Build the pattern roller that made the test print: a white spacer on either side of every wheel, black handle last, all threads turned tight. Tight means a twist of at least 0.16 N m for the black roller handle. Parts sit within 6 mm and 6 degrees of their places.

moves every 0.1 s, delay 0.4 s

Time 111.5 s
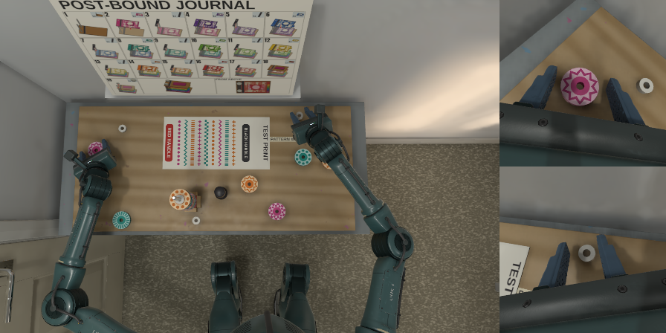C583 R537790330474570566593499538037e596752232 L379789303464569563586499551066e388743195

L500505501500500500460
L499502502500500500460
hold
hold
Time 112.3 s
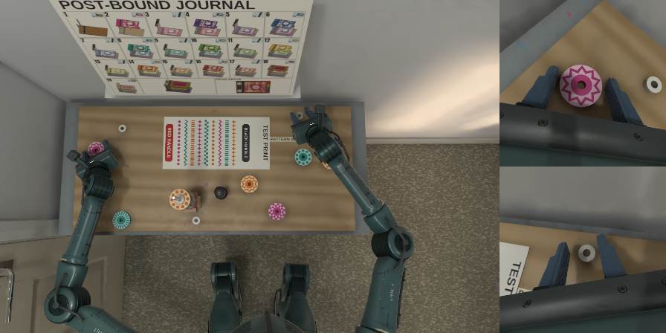C583 R537790330474570566593499538037e596752232 L379793303463569563586500551054e389745195

L506468496500502500490
L512457490500505500500
L524455481500509500500
L534460473500513500500
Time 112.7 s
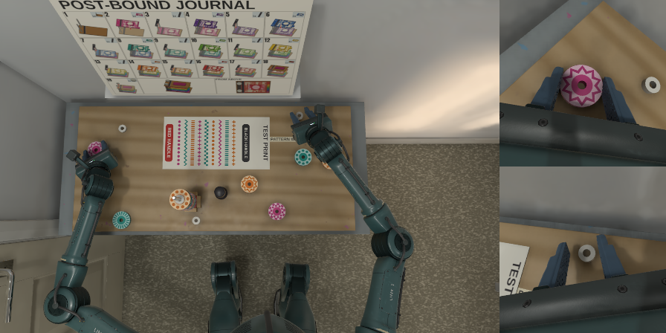C583 R537791331474570566593499538037e596752232 L379789303464569562586500550051e388744195

L540463469500515500500
L542464468500516500500
L543464468499517500500
L542464468499517499500
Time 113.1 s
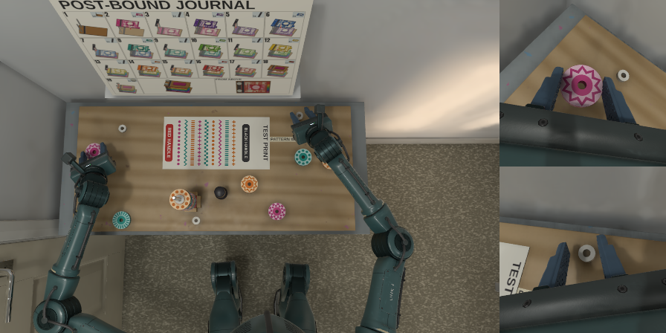C583 R537790331474570566593499538037e596752232 L388773296471569567592500540051e384738187

L542464467500516499500
L542464467500516500500
L543464467500516500500
L543465467499517500500
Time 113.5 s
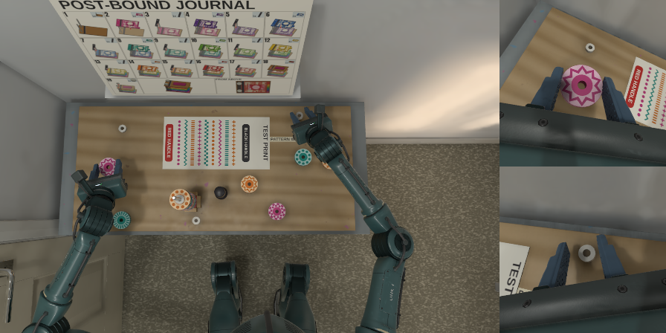C583 R537791331474570566593499538037e596752232 L406757283487569571598500517051e381734178

L543465466499517499500
L543464466500517499500
L543464467500516500500
L542464468500516500500e504489514
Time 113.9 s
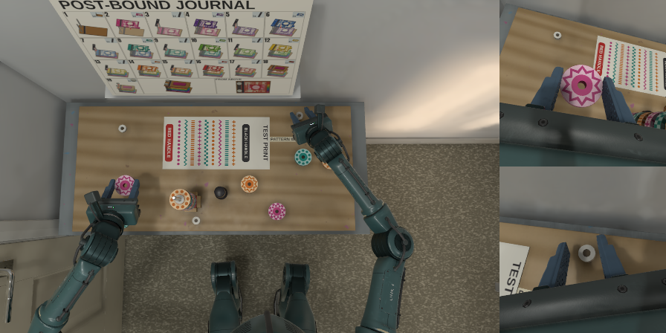C583 R537790330474570566593499538037e596752232 L426740267506569572600500491051e380731173

L537468474499514500500e505486517
L532473482499511499500e506488520
L523481496500507499500e508491522
L514488507e507495520
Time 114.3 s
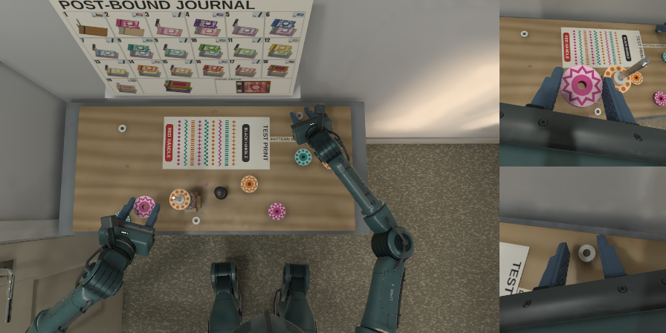C583 R537790331474570566593499538037e596752232 L442727255521569570596500471051e381728177

L506494508500501500500
L502498503
hold
hold
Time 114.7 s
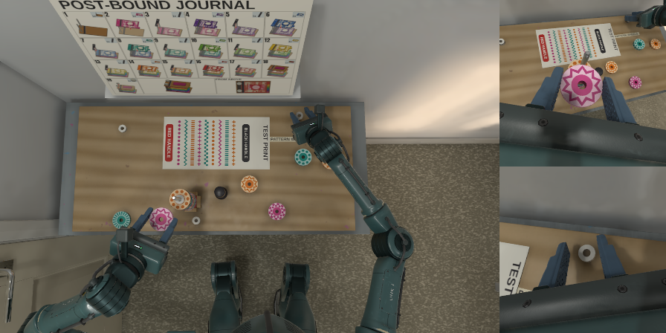C583 R537790330474570566593499538037e596752232 L452718252529569567592500461051e383724185

R500505500 L504500509
R501510500 L508499518
R501512500 L510500523
R500509500500500500463 L509501521
R499504501 L507502515
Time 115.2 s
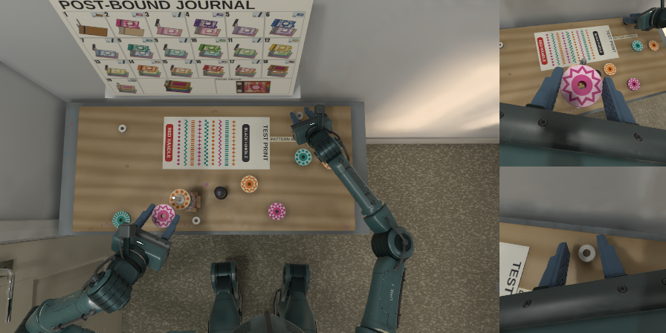C583 R537791330474570566593499538037e596753232 L453718253529569567592500461051e384723187

R499501502 L504503509
L501505504
L500507501
L500509499
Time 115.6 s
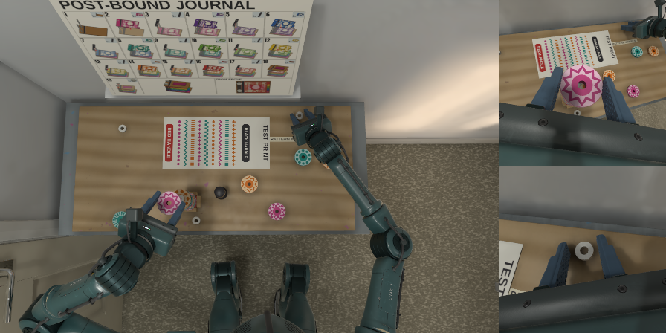C583 R537795331474570566593499538024e595754232 L457718262529569566592500461051e388723195

R500499500 L500513500
R500492500 L500520500
R500482499 L500526500
R500467492500499500500 L499532500
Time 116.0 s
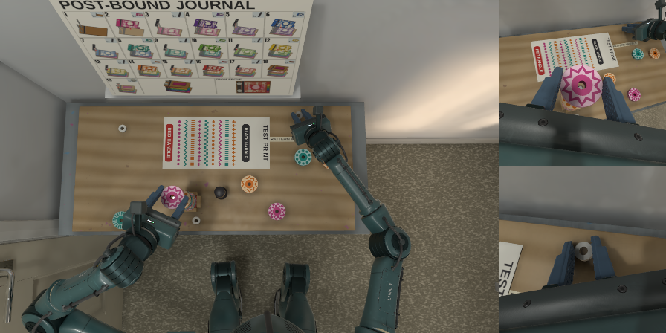C583 R537795331474570566593499538023e595754232 L457720263529569567592500461051e388724195

R500458481499497500500 L500533499
R498456465500494500500 L500524499
R496462452500491500500 L500512500500500500516
R489465447499490500500
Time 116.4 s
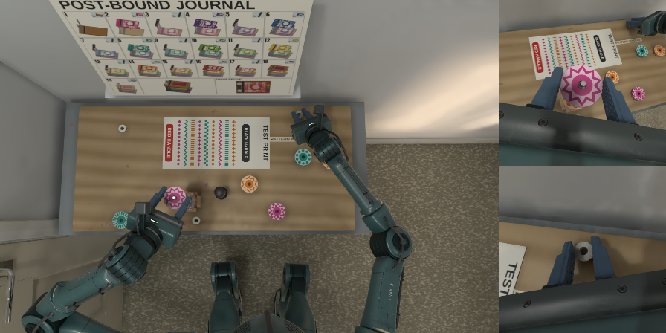C583 R537787330473570566592499538023e597751232 L457731264529569567592500461051e385728191

R479466448499489500500e520485491 L500499500
R467468454499489500500 L499498498
R458469459499490500500 L498498495
R452470464500490500500 L495498490
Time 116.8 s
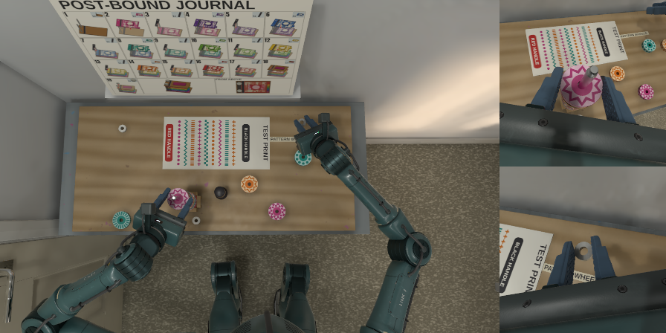C583 R536770312467570563588499548023e610746227 L457738264529569567592500461059e384730189

R450470466500490500500 L491498484
R449470466500490500500 L482499473500499500500
R449470467500490500500 L471503467500497500500
R450470467500490500500 L458514473500494500500
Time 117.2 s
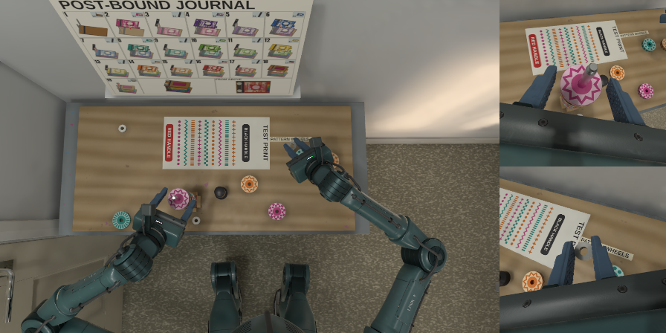C583 R521757294458570558580499560023e609740229 L456737261529569567592500461067e384730187

R451470467500490500500 L449525485500490500500
R451470467500490500500 L445534494499488500500e500499437
R451470467500490500500 L446538496499488500500e504500446
R451470467500490501500 L449543497500488500500
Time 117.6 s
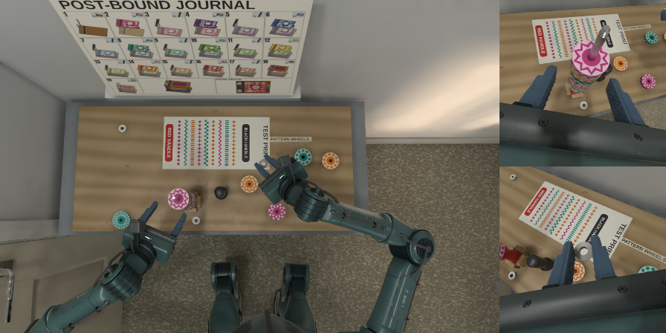C583 R500744279450570551571498571023e596733235 L445739250526568568594500465067e379730166

R451470468500491501500 L453546497500487500500
R453472472500491500500 L455550497500487500500
R456475478500492500500 L458551498500488500500
R467481489 L467552501500491500500e501500499
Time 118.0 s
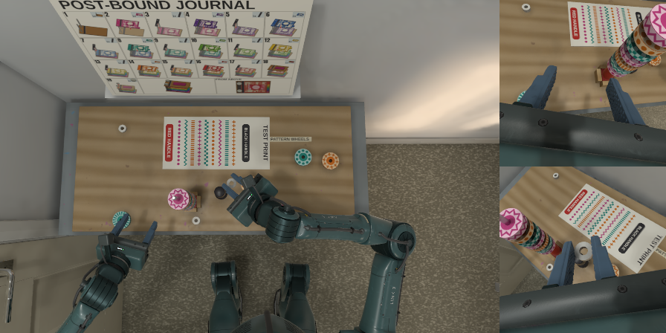C583 R480731265444570544560498580023e580724238 L422755247513569572598500482067e381729142

R479489500500498501500 L479550505500494501500e497506511
R490495504 L490539507
L497525505
L500511503500499500500
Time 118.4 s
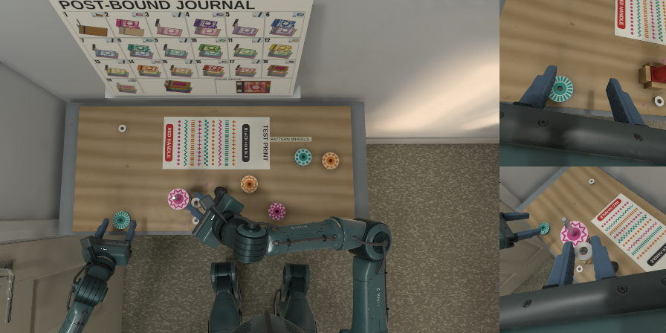C583 R463722255440570537551498586023e564716237 L406774246502569573600500497067e383727136

hold
hold
hold
hold
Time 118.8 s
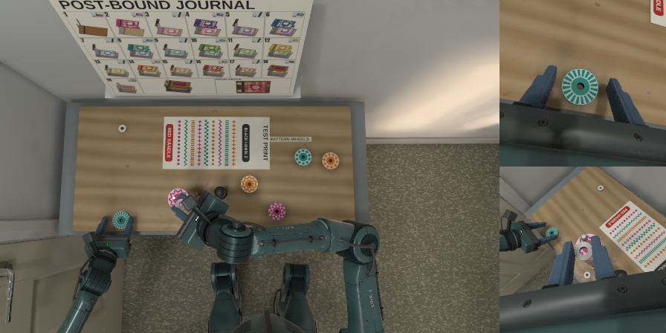C583 R459720256439570537550499586023e561715237 L402789248499569573600500501067e381729140

hold
hold
R501500501
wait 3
R492500505 L500505500
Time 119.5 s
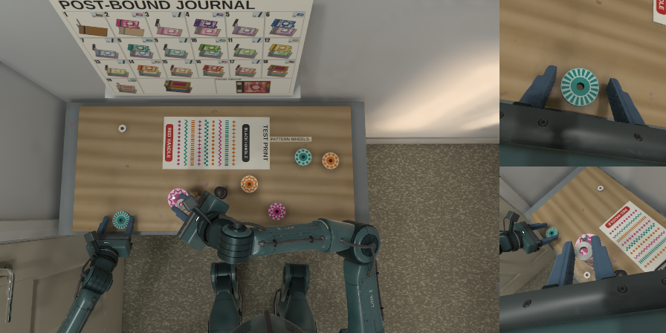C583 R459720256439570537551499586023e561715237 L402789249499569573600500501067e381729140

R485500509 L500510500
R485502509 L500511500
R490503506 L500509500500500500460
R495505503 L500505501500500500460
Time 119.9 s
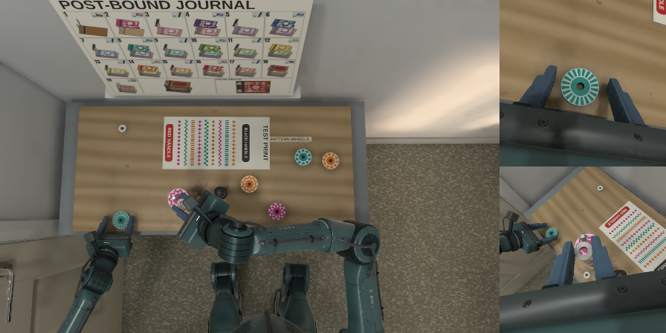C583 R459720257439570537551499586023e560715236 L402790249499569573600500501067e381729141

R498507501 L500502502500500500460
R500510500 L501500501500500500460
R500512500 L501500500500500500490
R500517500 L500500500500500500490
